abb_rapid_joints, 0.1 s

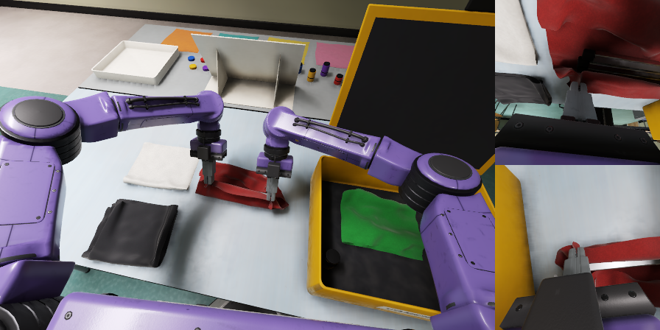R joints 81 17 84 77 -29 -118 -75, 430 -32 68, -53 1 -85, 9 99 -5, 2. L joints 100 28 58 79 -18 -109 -111, 462 158 78, -53 0 -85, -11 -99 6, 2. Torso joints 677. Base. Head 6 54. Camera 123 7 643, 58 6 -81, 10 -100 0
T_ROB_R: MoveAbsJ [81.5,17.4,84.0,76.8,-28.7,-117.9,-74.8], vmax, fine, tool0;
T_ROB_R: g_MoveTo 1.9;
T_ROB_L: MoveAbsJ [100.4,27.5,58.1,79.3,-17.7,-108.7,-111.5], vmax, fine, tool0;
T_ROB_L: g_MoveTo 1.9;
Set_torso [677.1];
Set_base [0.0,0.0,0.0];
Set_head [5.7,54.4];

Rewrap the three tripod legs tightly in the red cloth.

T_ROB_R: MoveAbsJ [80.5,13.8,82.7,68.0,-22.3,-122.6,-76.6], vmax, fine, tool0;
T_ROB_R: g_MoveTo 1.0;
T_ROB_L: MoveAbsJ [96.5,22.1,57.3,68.8,-11.3,-115.2,-113.1], vmax, fine, tool0;
T_ROB_L: g_MoveTo 0.0;
